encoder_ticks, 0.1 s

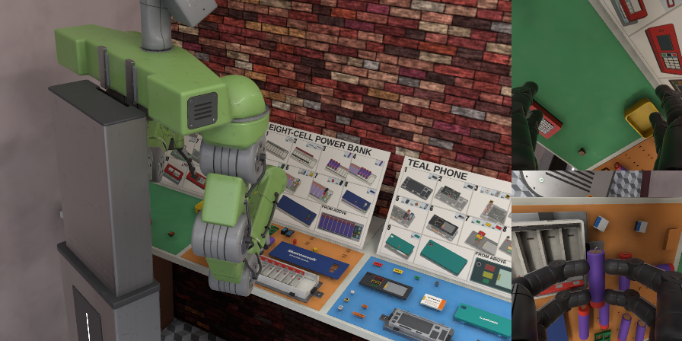R joints -34 -23 41 96 143 138 58, 318 47 40, -9 26 -96, -32 91 28, 12, tips 18 -14 130, 18 14 130, -18 14 130, -18 -14 130. L joints 45 -32 85 58 121 146 -127, 338 455 111, 0 -1 -100, 92 -39 0, 126, tips 18 74 147, 18 -74 147, -18 -74 147, -18 74 147. Torso joints 714. Base. Camera -628 -1095 1029, 58 68 -45, 77 -64 4
1656,1787,2512,3135,3680,3624,2708,12,18,-14,130,18,14,130,-18,14,130,-18,-14,130,2562,1688,3015,2711,3427,3714,605,126,18,74,147,18,-74,147,-18,-74,147,-18,74,147,714,0,0,2048

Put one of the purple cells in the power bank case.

1698,1746,2507,3168,3704,3619,2674,0,18,-10,128,18,7,127,-18,7,127,-18,-6,127,2561,1688,3015,2712,3427,3713,606,126,18,74,147,18,-74,147,-18,-74,147,-18,74,147,714,0,0,2048
